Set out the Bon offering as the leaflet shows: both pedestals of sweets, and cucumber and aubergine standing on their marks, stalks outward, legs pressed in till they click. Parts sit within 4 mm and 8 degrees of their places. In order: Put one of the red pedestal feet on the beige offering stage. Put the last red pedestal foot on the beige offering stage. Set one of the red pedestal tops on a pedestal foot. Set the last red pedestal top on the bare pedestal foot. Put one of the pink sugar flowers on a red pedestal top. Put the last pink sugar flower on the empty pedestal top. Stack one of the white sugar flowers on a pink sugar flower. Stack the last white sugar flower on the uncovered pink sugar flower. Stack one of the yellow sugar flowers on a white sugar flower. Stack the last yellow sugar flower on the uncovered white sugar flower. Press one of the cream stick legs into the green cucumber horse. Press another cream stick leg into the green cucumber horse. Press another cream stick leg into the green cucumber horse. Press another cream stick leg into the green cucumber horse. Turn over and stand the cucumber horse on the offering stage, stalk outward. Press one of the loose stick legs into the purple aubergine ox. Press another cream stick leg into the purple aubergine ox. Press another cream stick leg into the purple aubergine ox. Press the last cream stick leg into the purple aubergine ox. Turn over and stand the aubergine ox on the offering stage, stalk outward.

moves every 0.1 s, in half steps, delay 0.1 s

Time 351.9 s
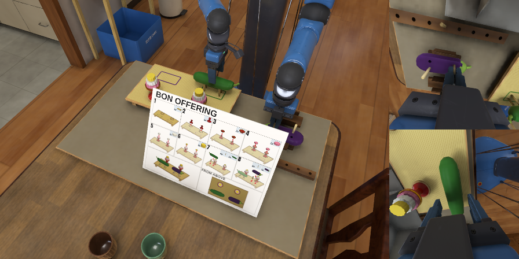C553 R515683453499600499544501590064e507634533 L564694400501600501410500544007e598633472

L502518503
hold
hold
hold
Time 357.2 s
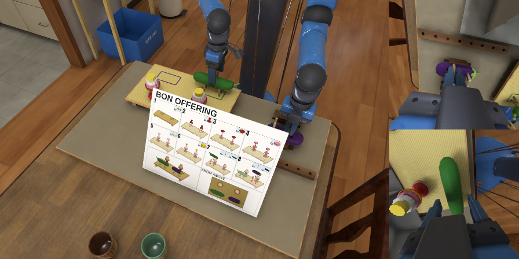C553 R515683453499600499544501590064e507634533 L573687390498600496410500544007e598632466

L519504530497500499500
L509506516
hold
hold
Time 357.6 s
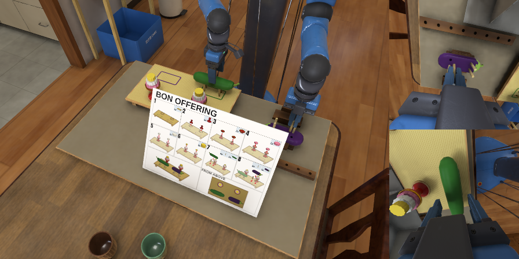C553 R515683453499600499544501590064e507634533 L577687396498600495410501544007e601634475

hold
L500500500
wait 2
L503502494504500500500
L508506486510500497500
L509510483510500494500
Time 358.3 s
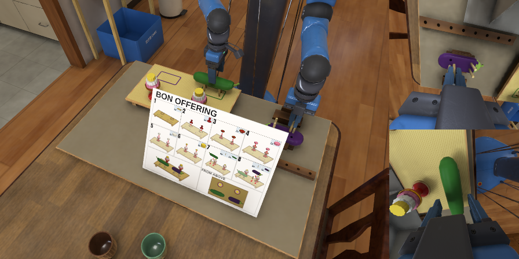C553 R515683453499600499544501590064e507634533 L577687395498600497410500544007e601633472

L508512486509500495500
L505516493
L502518499502500499500
L501518502
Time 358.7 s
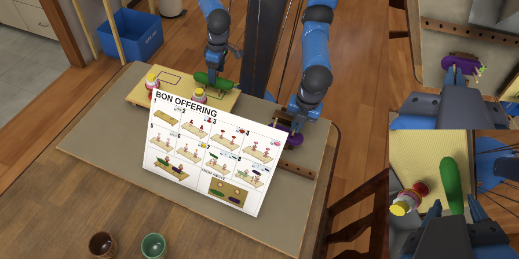C553 R515683453499600499544501590064e507634533 L579690392501600503410500544007e600633468

L501514502
hold
L500502500
hold
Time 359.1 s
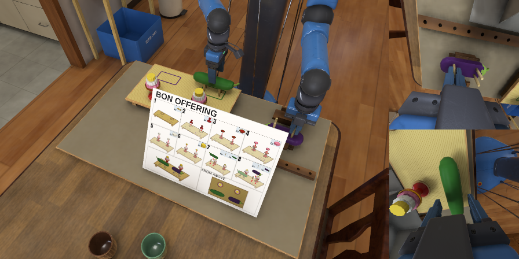C553 R515683453499600499544501590064e507634533 L579693392501600503410500544007e600633468

hold
L500504500502500499500
L500506500503500498500
L500510500503500498500
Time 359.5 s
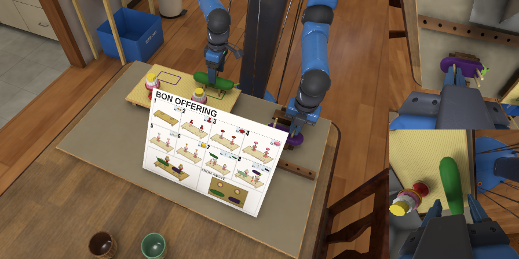C553 R515683453499600499544501590064e507634533 L579693392502600503410500544007e599633467

L501514502503500498500
L501516502
L501518502
L502518503
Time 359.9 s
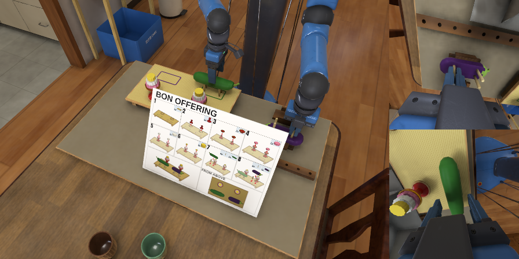C553 R515683453499600499544501590064e507634533 L579695392503600505410500544007e599632466

hold
hold
L501504502
L501502502503500501513
L501500502
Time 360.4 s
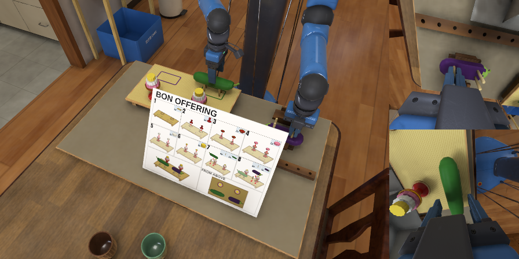C553 R515683453499600499544501590064e507634533 L579696392503600505410500544007e599633466

hold
hold
hold
hold
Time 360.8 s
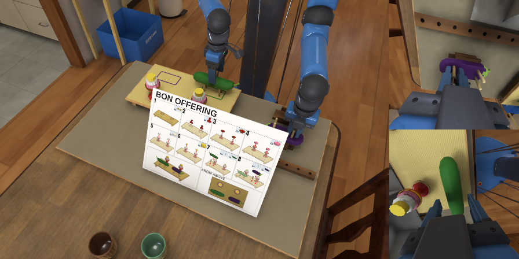C553 R515683453499600499544501590064e507634533 L579696392502600506410500544020e599633466

hold
hold
L499474498
L499448498500498500500
L501452497499484498500
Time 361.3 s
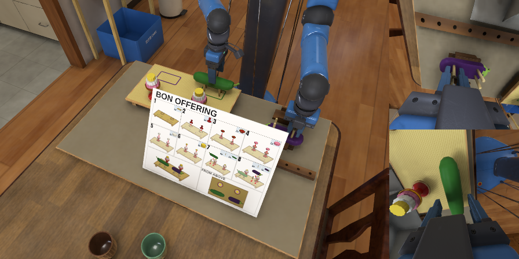C553 R515683453499600499544501590064e507634533 L579694392502600506410500544020e599632466

L503468501499472498500
L503482501498466501500
L504490500498464501540
L505494502499464498540
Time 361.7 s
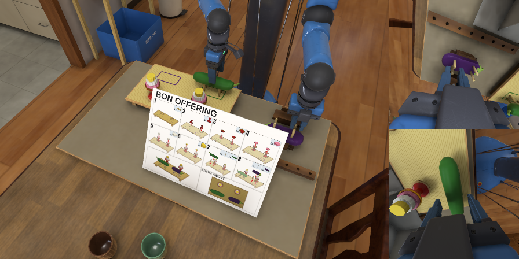C553 R515683453499600499544501590064e507634533 L579686392502600505404500527020e599633466

L505496502499464498540
L505498502498464501540
L503498501498466501540
L503498501499466498530
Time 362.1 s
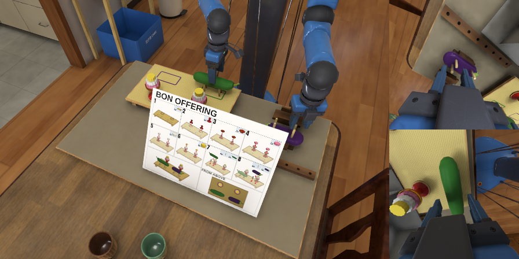C553 R515683453499600499544501590064e507634533 L580685392501600504400501499044e600633467

L505500502499464498500
L505500502498464501500
L505500502498466501500
L505502502499466498500
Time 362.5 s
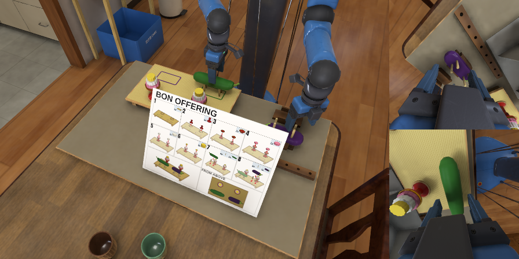C553 R515683453499600499544501590064e507634533 L581685392500600503405501469074e600633468

L505502502499464498500
L504502503499464498500
L505502502497466499500
L504502500498466501500
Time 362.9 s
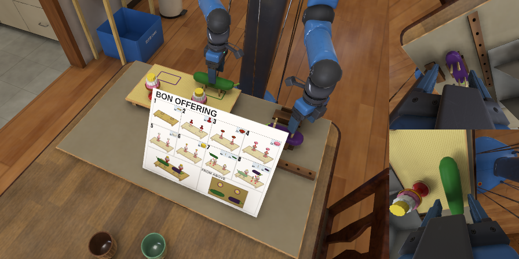C553 R515683453499600499544501590064e507634533 L582685393500600503415501447074e601633469

L504502500498466501500
L505502502499464498500
L505502502499464498500
L505502502498466501500
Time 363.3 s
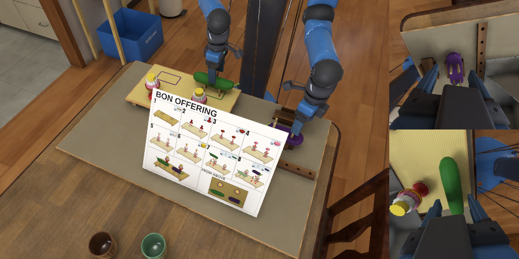C553 R515683453499600499544501590064e507634533 L584686393500600501435501424074e601633470

L505502502498468501500
L504502503499474498500
L503502501499482498500
L500500500500490500500
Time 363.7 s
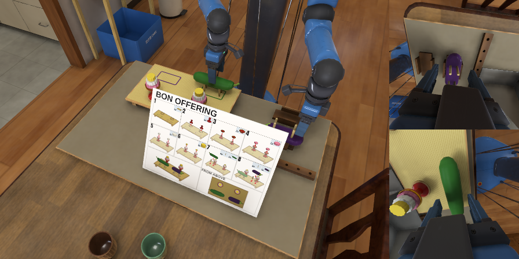C553 R515683453499600499544501590064e507634533 L585686393500600500452500412074e601633471

L500500500
hold
hold
hold
L499524498505500497500
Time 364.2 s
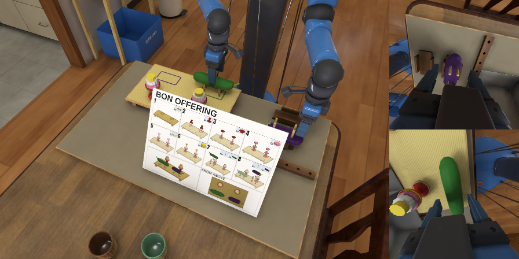C553 R515683453499600499544501590064e507634533 L585687393500600500456500410074e601633471

L498550497509500495500
L499572498507500496500
L500584500
L502572503
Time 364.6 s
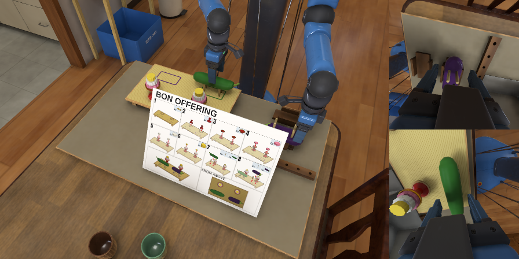C553 R515683453499600499544501590064e507634533 L584696393502600505456505410074e600633468

L502548503
L501524502
hold
hold
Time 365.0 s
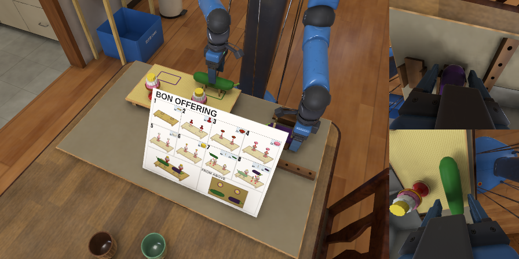C553 R515683453499600499544501590064e507634533 L585708393502600505456506410074e600633466

L500500500500500500460
L500500500500500500460
L500498500500500500460
hold
L501500502500500500460
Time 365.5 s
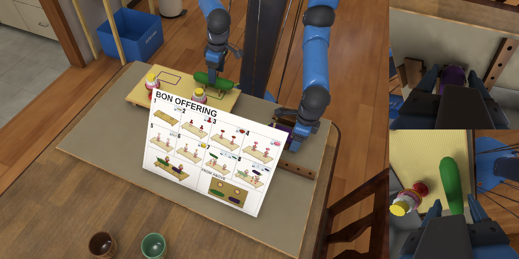C553 R515683453499600499544501590064e507634533 L585708393502600505456506410068e600633466

L500500500500500500460
L500500500500500500490
L500500500500500500490
L500500500500500500490
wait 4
R503492496494494497510 L500472500
R505486493487486493500 L498446501499500503500
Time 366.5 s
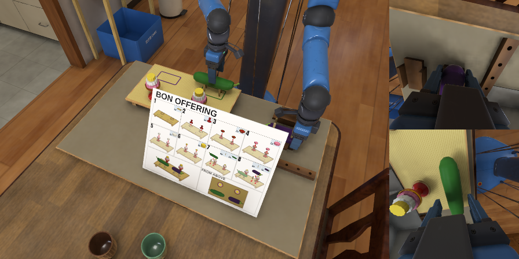C553 R515683453499600499544501590064e507634533 L585708393502600505456506410056e600633466

R507480492483480491500 L485444506493506513500
R509476491481476490500 L475456512488512523500
R510474490478474489500 L469470515486514528500
R509474488475472489500 L467480514487514530500
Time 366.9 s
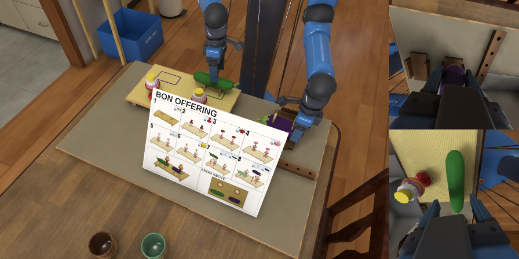C553 R516679451507599488531510594074e506634537 L582698394493600500452497412056e602634473

R509474488477472488500 L466482512485514531500
R509476488477474488500 L466482512484514529500
R509478488478474489500 L467482514484514529500
R510478490478474489500 L468482516485516531500
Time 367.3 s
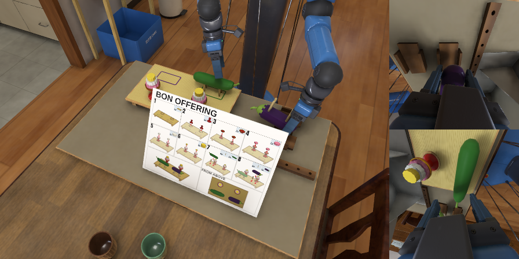C553 R518673448521593471510527596074e507633544 L573693398468594490445473421056e604634484

R510478490477474488500 L468482516485516531500
R510480490477474488500 L468480516485514531500
R510480490478474489500 L468480516485514531500
R511482491478474489500 L468480516484516529500
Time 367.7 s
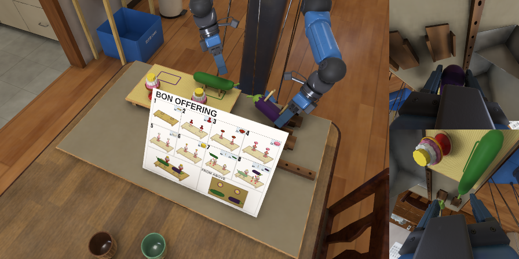C553 R520669446534586463496541591074e509633546 L567689401448584485445454430056e604634489

R509484492477474488500 L468480516484516529500
R509486492477474488500 L469478518485514531500
R512488493478474489500 L469478518487514530500
R512488493478474489500 L469478518487516530500
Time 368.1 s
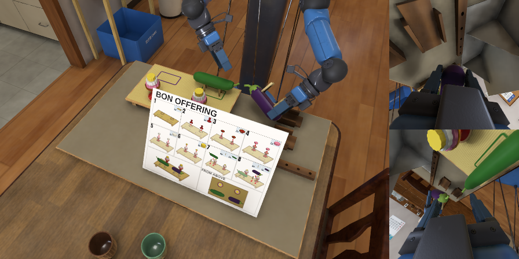C553 R523665444551574456482559579074e511633546 L559684405427566483452432444056e604634494

R509490492477474488500 L470478517485516531500
R509492492477474488500 L470478517484514529500
R510492494478474489500 L471478518484514529500
R510492494478474489500 L471476521485516531500
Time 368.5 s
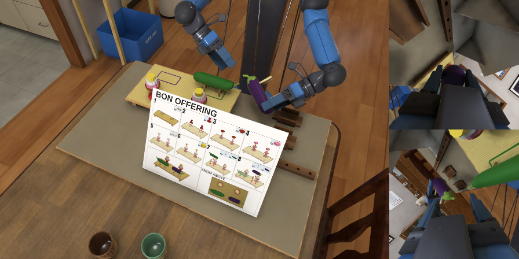C553 R525663442564563456474572564074e511633544 L553680408414548486462419456056e604633494

R509496495477474488500 L471476518485516531500
R509496495477472488500 L471476518487514530500
R509498495478472489500 L472478520487514530500
R510498497478474489500 L472478520484516529500
